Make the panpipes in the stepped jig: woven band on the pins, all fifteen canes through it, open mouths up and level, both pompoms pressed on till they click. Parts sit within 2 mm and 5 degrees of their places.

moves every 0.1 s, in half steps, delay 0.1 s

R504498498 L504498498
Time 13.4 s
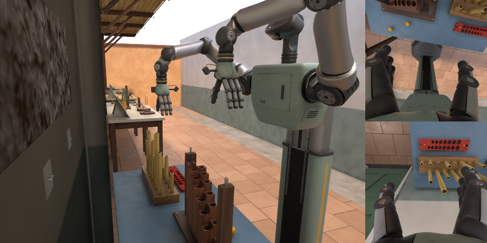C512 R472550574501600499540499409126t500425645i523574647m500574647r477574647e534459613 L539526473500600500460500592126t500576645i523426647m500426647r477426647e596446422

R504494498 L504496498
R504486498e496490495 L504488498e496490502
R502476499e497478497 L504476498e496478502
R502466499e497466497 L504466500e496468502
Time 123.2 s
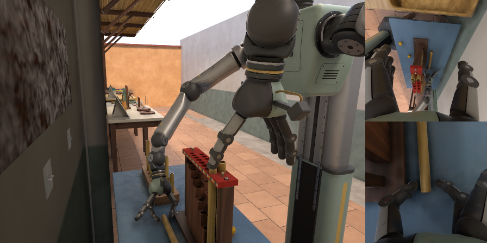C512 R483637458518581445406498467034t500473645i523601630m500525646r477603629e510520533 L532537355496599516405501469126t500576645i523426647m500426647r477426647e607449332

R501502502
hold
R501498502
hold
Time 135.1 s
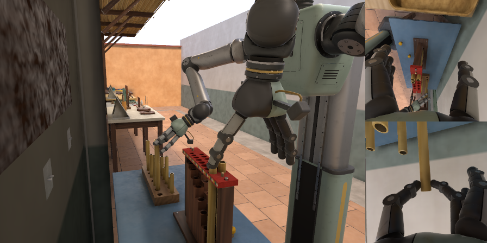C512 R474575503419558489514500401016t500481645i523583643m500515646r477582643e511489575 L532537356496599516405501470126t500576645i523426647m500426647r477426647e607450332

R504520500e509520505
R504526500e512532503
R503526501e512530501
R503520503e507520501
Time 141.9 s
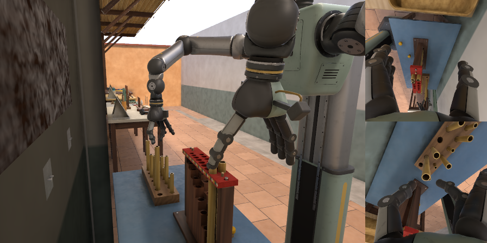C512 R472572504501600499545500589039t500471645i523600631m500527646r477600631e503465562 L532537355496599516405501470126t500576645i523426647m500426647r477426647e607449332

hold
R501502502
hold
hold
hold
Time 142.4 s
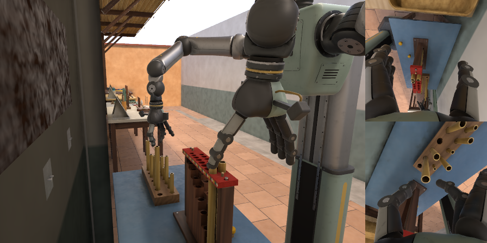C512 R472574504501600500545499589039t500471645i523600631m500527646r477600631e502465562 L532537356495599516405501469126t500576645i523426647m500426647r477426647e607449332

hold
hold
R501498502
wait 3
R501512502t500504500i500502498m500497500r500502498
R499526503t500507500m500494500
R499532503t500511500m500490500
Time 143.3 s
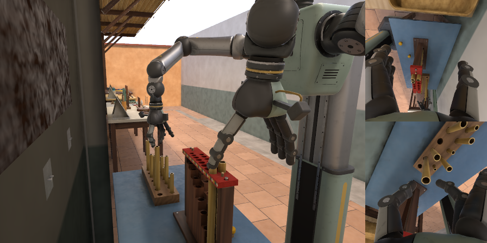C512 R472575504501600500545499589036t500472645i523600632m500526646r477600631e502466561 L532537356495599516405501470126t500576645i523426647m500426647r477426647e607449332

R501528502t500502500m500495500
R503516501t500505499i500502498m500494499r500502498
R503504501500500500500t500502500i500503497m500499500r500503497
Rt500505500m500497501
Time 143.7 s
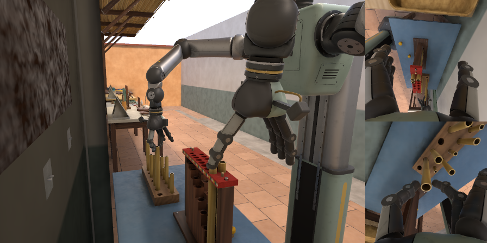C512 R472581504501600500545499589022t500479645i523599632m500519646r477599632e501469560 L532537356496599516405501470126t500576645i523426647m500426647r477426647e607449332

Rt500502500m500498500
Rt500505499i500501499m500492498r500501499
R501496502t500505498i500498502m500491497r500498502
R501486502t500506498i500496503r500496503
R503468501i500495503r500496503
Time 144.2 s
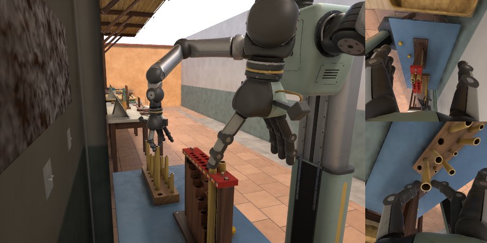C512 R472580504501600500545499589017t500482645i523598634m500516646r477598634e501469560 L532537356496599516405501469126t500576645i523426647m500426647r477426647e607449332

R503442501i500496503r500496503
R504418500i500494504r500495504e508454508
R508402494i500493504r500495503
R514398487i500495503r500498502
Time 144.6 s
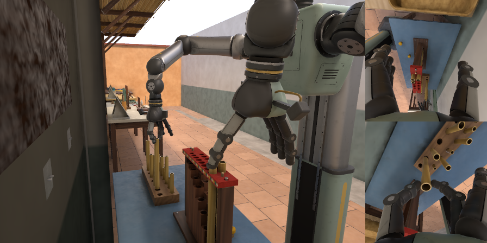C512 R472569504501600500545499589016t500482645i523592637m500516646r477593637e503463562 L532537356496599516405501470126t500576645i523426647m500426647r477426647e607450332

R523402477i500496503
R531408467i500495503r500498501e505438482
R539412459i500497502r500498501e506430473
R543412453i500500499e510424467
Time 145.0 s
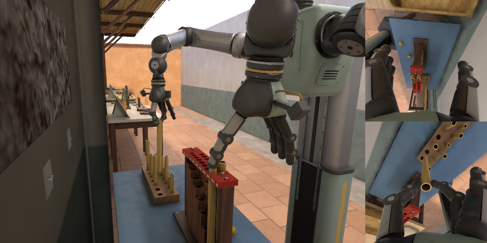C512 R476548499501600500545500589016t500482645i523586642m500516646r477590639e505451563 L532537356496599516405501469126t500576645i523426647m500426647r477426647e607450332

R546414451i500500499r500497501e511432465
R545412449e516428462
R544414452i500498501r500496502e518432461
R545412449r500496502e526424460
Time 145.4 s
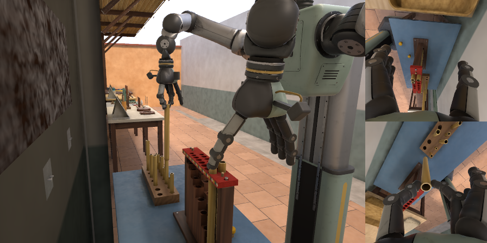C512 R485529489501600501545499589016t500482645i523584642m500516646r477586641e508435556 L532537355496599516405501469126t500576645i523426647m500426647r477426647e607450332

R546416451e528432459
R547418449e532436458
R546432440e528444450
R544450432e516460443
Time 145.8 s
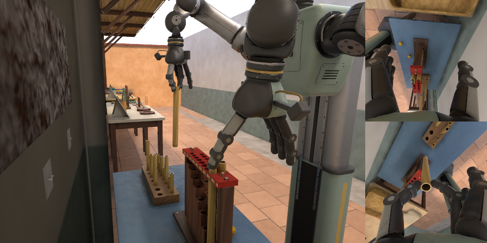C512 R495510477501600501545499589016t500482645i523583643m500516646r477582643e515420548 L532537356496599516405501470126t500576645i523426647m500426647r477426647e607450332

R543474420e502478431
R540494412e495492419
R535502406e493498411
R535502401e498502407
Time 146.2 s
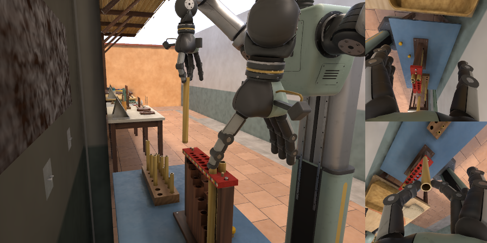C512 R505504460501600501545499589016t500482645i523583643m500516646r477582643e517414533 L532537355495599516405501469126t500576645i523426647m500426647r477426647e607450332

R536504399e503504403
R535504401e510508404
R535502406e515510406
R533502411e520512412
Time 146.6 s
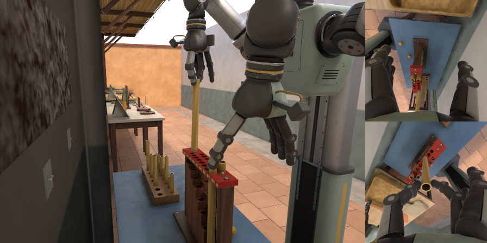C512 R512505437501600501545498589016t500482645i523583643m500516646r477582643e519414511 L532537355496599516405501470126t500576645i523426647m500426647r477426647e607450332

R528500424e520510426
R521500443e517510440
R512498464e513508461
R508498483e508506479
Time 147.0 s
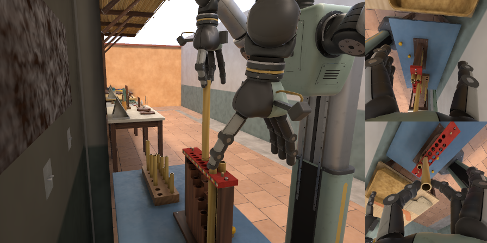C512 R518506420501600501545498589016t500482645i523583643m500516646r477582643e523416495 L532537355495599517405501470126t500576645i523426647m500426647r477426647e607449332

R505498496e504502489
hold
hold
hold
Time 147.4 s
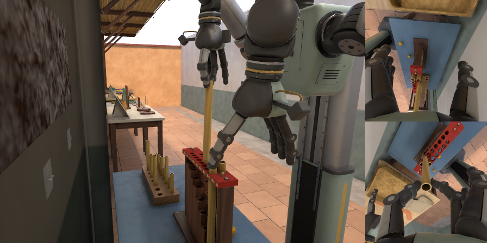C512 R519506417501600501545499589016t500482645i523583643m500516646r477582643e524416492 L532537356495599516405501470126t500576645i523426647m500426647r477426647e607449332

hold
hold
R502498505
hold
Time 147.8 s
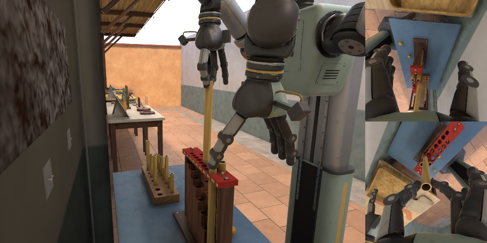C512 R519506417501600501545499589016t500482645i523583643m500516646r477582643e524416492 L532537355496599517405501470126t500576645i523426647m500426647r477426647e607449332

hold
hold
R503506501
R505512498
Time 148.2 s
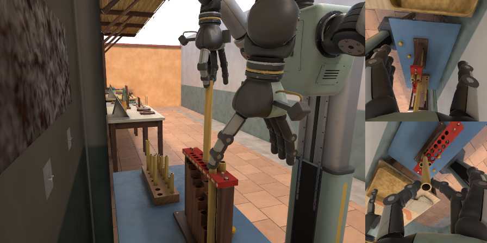C512 R519506417501600501545499589016t500482645i523583643m500516646r477582643e524416492 L532537355496599516405501470126t500576645i523426647m500426647r477426647e607449332

R507516495501500497500
R505512496
R504508500
hold
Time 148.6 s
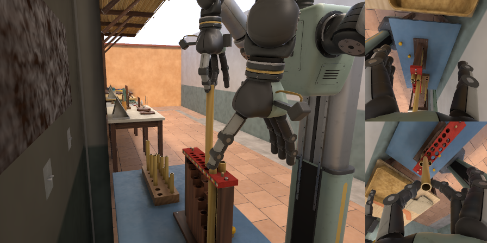C512 R520509416502600501545498589016t500482645i523583643m500516646r477582643e524418490 L532537355496599517405501469126t500576645i523426647m500426647r477426647e607449332

hold
hold
hold
R501500502500502500500
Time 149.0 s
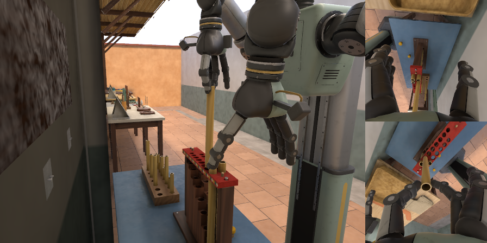C512 R520509416502600501545498589016t500482645i523583643m500516646r477582643e524418490 L532537355496599516405501470126t500576645i523426647m500426647r477426647e607449332

R501504502
R502508504
R502510504
R502514504501500502500
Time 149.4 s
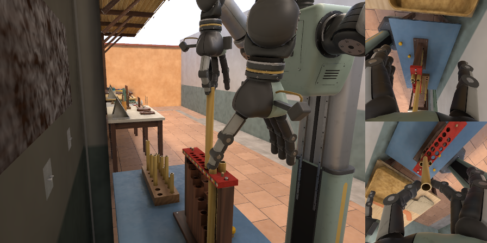C512 R520510416502600501546498589016t500482645i523583643m500516646r477582643e523419490 L532537355495599517405501470126t500576645i523426647m500426647r477426647e607449332

R502514504
R503508503
hold
hold
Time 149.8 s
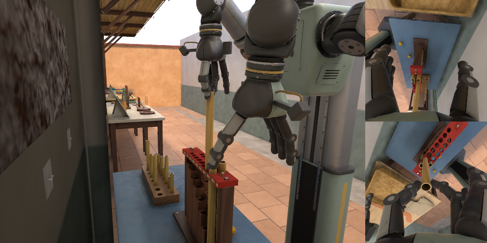C512 R520513416502600502546498589016t500482645i523583643m500516646r477582643e523420489 L532537355496599516405501470126t500576645i523426647m500426647r477426647e607449332

hold
R502522504
R502550504
R502574504
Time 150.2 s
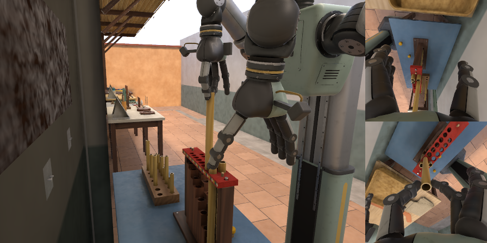C512 R520515416501600502546498589016t500482645i523583643m500516646r477582643e522421489 L532537355495599516405501470126t500576645i523426647m500426647r477426647e607449332

R502588504
R502596505
R503594503
R503592503
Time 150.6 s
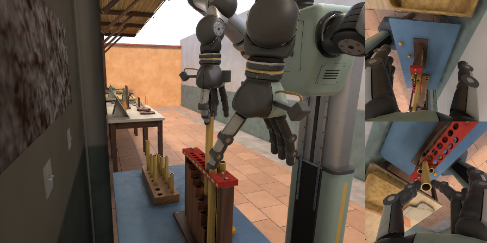C512 R520534416502600502546497589016t500482645i523582643m500516646r477582643e517431485 L532537355496599517405501470126t500576645i523426647m500426647r477426647e607449332

R503588503
R502570505
R502552504497498499500e495530489
R502534504
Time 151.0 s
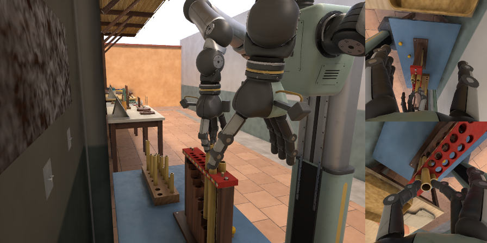C512 R521552416502600502546497589016t500482645i523582643m500516646r477582643e514443481 L532537355495599516405501469126t500576645i523426647m500426647r477426647e607449332

R502520504
R502510504
hold
hold
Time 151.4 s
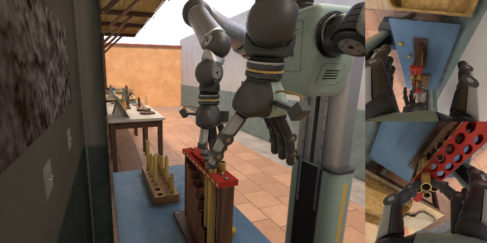C512 R520558416502600501545498589016t500482645i523582643m500516646r477582643e513446480 L532537355495599516405501469126t500576645i523426647m500426647r477426647e607449332

hold
R501496502501502502500
R498496501503502501500
hold
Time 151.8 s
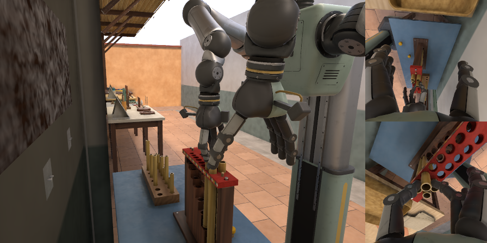C512 R520558416502600502545498589016t500482645i523582643m500516646r477582643e513446480 L532537355496599516405501470126t500576645i523426647m500426647r477426647e607449332

hold
R502500504
hold
hold
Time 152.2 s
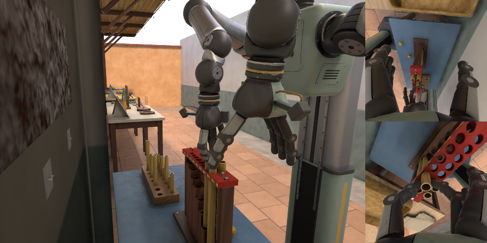C512 R520558416502600503546497589016t500482645i523582643m500516646r477582643e514446479 L532537355495599517405501469126t500576645i523426647m500426647r477426647e607449332

hold
R502500504497500499500
R502502504
R502506504
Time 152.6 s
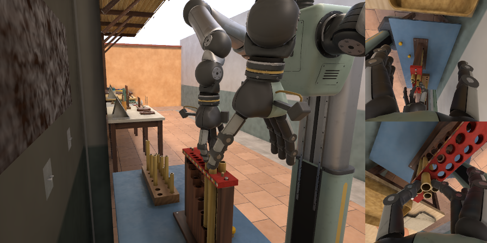C512 R520558416502600502546497589016t500482645i523582643m500516646r477582643e513446480 L532537355495599517405501470126t500576645i523426647m500426647r477426647e607449332

R503512503
R503518501
R501520502
R502512504
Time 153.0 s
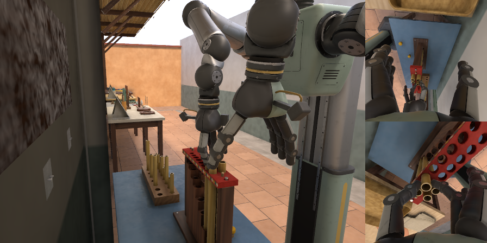C512 R520561416502600501545498589016t500482645i523582643m500516646r477582643e513448479 L532537355496599516405501470126t500576645i523426647m500426647r477426647e607449332

hold
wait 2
Rt500503499m500497499
R501496502t500501500m500499500
Rt500499500m500501500
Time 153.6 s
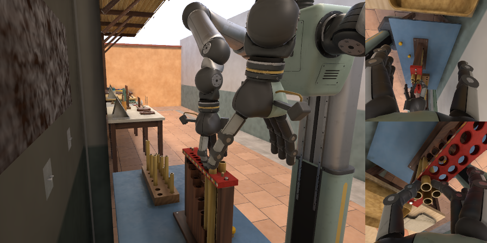C512 R520563416502600501546498589017t500482645i523582643m500516646r477582643e513449479 L532537355495599516405501470126t500576645i523426647m500426647r477426647e607449332

R502492504
R502484504t500498500m500501500
R502472504
R500458509t500495500i500501499m500505500r500501499
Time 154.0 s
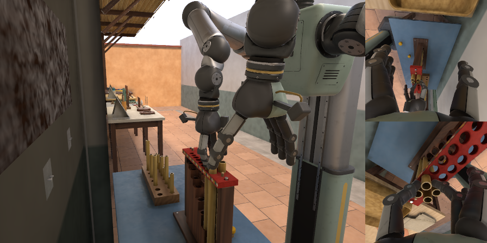C512 R520561416502600501546498589020t500481645i523582643m500518647r477582643e513448479 L532537355496599517405501469126t500576645i523426647m500426647r477426647e607449332

R496450515500504500500t500492500i500510494m500508500r500511494
R489464533500510500500t500492500i500515491m500508500r500515491
R480484553500516500500i500515490r500515490
R471496572500522500500i500510492r500510492
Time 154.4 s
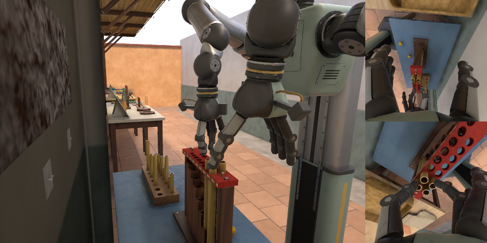C512 R519553419502600501549498587032t500474645i523591638m500524647r477591638e512443485 L532537355495599517405501470126t500576645i523426647m500426647r477426647e607449332

R463498589500526500500i500506495r500507494
R460500597500528500500e471492583
R460500597500528500500i500503498
R460498597500528500500
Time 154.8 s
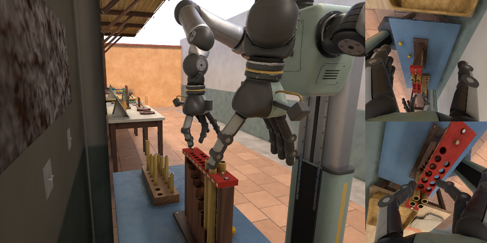C512 R511553437502600501564498577037t500472645i523601630m500527647r477601630e505441501 L532537355496599517405501470126t500576645i523426647m500426647r477426647e607449332

R461498596500530500500r500501499
R459500599501530502500
R460500598501530502500e496498585
R459500599500530500500e502498584
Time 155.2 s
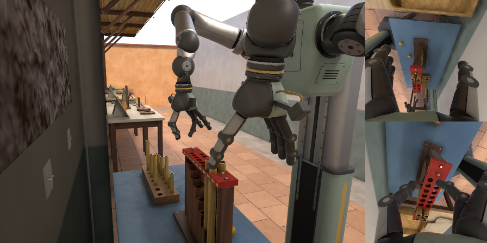C512 R501553457502600500580499561038t500472645i523603629m500527647r477602629e501441522 L532537355495599517405501469126t500576645i523426647m500426647r477426647e607450332

R460500597500528500500
R460502597500526500500e506520587
R460506597502522499500e507532589
R458512597501518502500e509542586
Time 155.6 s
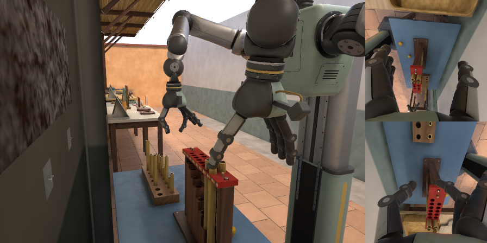C512 R490553480502600499592499540038t500472645i523603629m500527647r477602629e502444547 L532537355495599517405501470126t500576645i523426647m500426647r477426647e607450332

R460516597501512502500e514542581
R461522596e518532571
R461526596500504500500e519534564
R461526594e521540563
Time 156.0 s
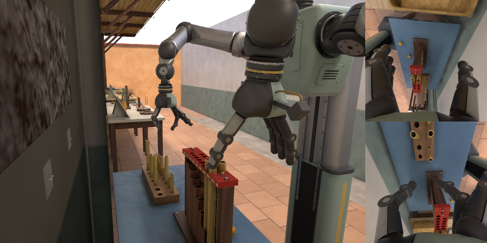C512 R482557498502600499594499533038t500472645i523603629m500527647r477602629e505450561 L532537356496599516405501469126t500576645i523426647m500426647r477426647e607450332

R461528594
R461528594e521532543
R462528591e519536538
R462528591e519528533
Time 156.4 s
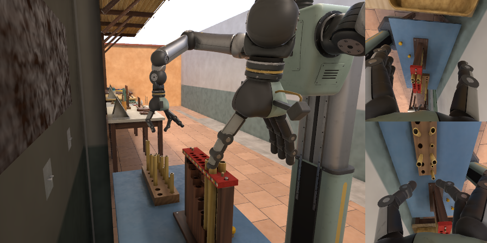C512 R473563518502600499595499532038t500472645i523603629m500527647r477602629e510458574 L532537356496599516405501469126t500576645i523426647m500426647r477426647e607450332

R461528594501500502500e514522522
R462526591e513528520
R462526593e513528519
R462528593e507524510
